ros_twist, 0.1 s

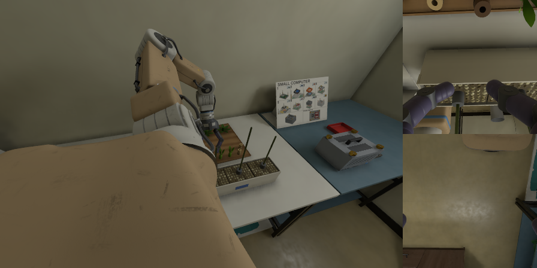R 366 -181 307, 0 0 -100, 0 100 0, 126, tips 0 -74 146, 0 74 147. L 183 508 133, 2 -50 -86, 100 5 0, 32, tips 0 25 146, 0 -24 146. Base. Head 77 40. Camera 38 85 615, 17 74 -65, 97 -23 0

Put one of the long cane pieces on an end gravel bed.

right_twist: {linear: {x: 0.000, y: 0.000, z: 0.000}, angular: {x: 0.00, y: 0.00, z: 0.00}}
right_gripper: {position: 0.126}
right_thumb: {thumb_x: 0.000, thumb_y: 0.000, thumb_z: 0.000}
right_index: {index_x: 0.000, index_y: 0.000, index_z: 0.000}
left_twist: {linear: {x: -0.001, y: 0.190, z: -0.034}, angular: {x: 0.01, y: 0.00, z: 0.94}}
left_gripper: {position: 0.025}
left_thumb: {thumb_x: 0.000, thumb_y: 0.000, thumb_z: 0.000}
left_index: {index_x: 0.000, index_y: 0.000, index_z: 0.000}
cmd_vel: {linear: {x: 0.000, y: 0.000}, angular: {z: 0.00}}
head: {pan: 0.00, tilt: 0.00}
